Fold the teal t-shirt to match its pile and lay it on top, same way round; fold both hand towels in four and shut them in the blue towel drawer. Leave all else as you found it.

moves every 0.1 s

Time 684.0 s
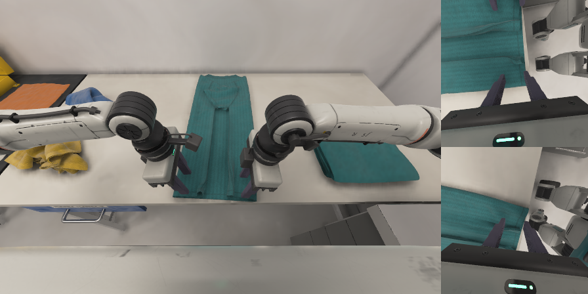C555 R519612295487599500499500400049e603549291 L476612298514599500500500400050e392549286 E500554

R499509500 L498509500
R499518500e499505499 L497518500
R498522501 L497522500
R498519501 L498520500
R499512500 L499512500
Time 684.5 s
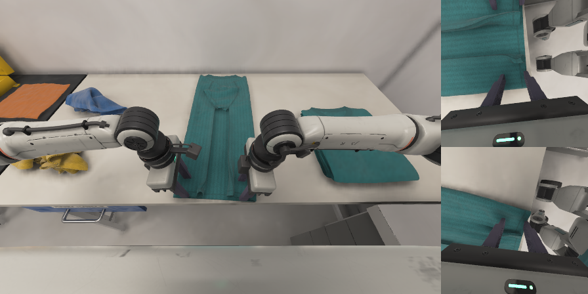C555 R518620295487599500500500400049e602553291 L475621298514599500500500400050e392553284 E500554

hold
hold
R500502503500500500490 L500502503500500500490
R500502506500500500490 L500502506500500500490
R500502506500500500490 L500502505500500500490
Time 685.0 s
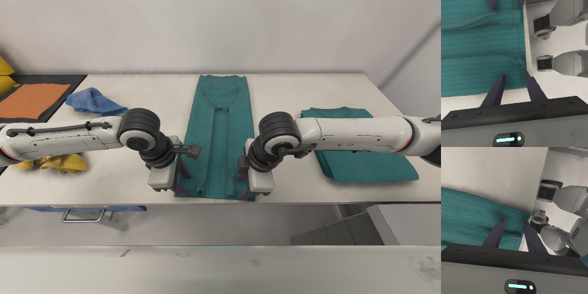C555 R518621297487599500500500400049e602553291 L475621299514599500500500400050e392553284 E500554

L500502503
L500502502500500500490
R501502500500500500496
hold
L500502500501500500496
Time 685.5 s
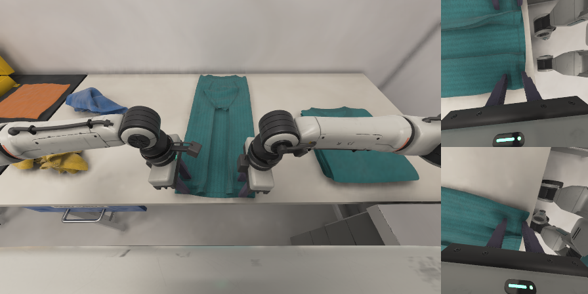C555 R518621297486599500500500400040e602553291 L475621300514599500500499400038e392553284 E500554

L500502500
L500502500500500500497
hold
hold
hold
